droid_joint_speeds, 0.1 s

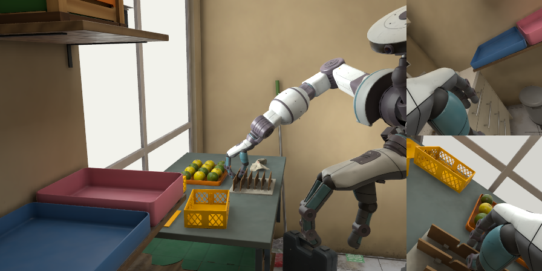R joints 47 103 -47 118 48 -37 67, 555 -591 53, -1 0 -100, 95 -30 -1, 12, tips 22 42 153, 33 74 154, 9 74 155. L joints 132 106 -93 136 62 -62 45, 536 489 273, 21 3 -98, -97 -13 -21, 59, tips 21 -18 154, 34 -97 155, 9 -98 155. Torso joints 416. Base. Camera 788 1089 574, -5 -98 -19, -100 5 -2

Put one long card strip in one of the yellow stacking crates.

[0.00, 0.00, 0.00, 0.00, -0.02, 0.00, 0.01, 0.97, 0.000, 0.015, 0.000, 0.000, -0.020, 0.000, 0.000, -0.017, 0.000, 0.00, 0.00, 0.00, 0.00, 0.00, 0.00, 0.00, 0.50, 0.000, 0.000, 0.000, 0.000, 0.000, 0.000, 0.000, 0.000, 0.000, 0.000, 0.000, 0.000, 0.00]
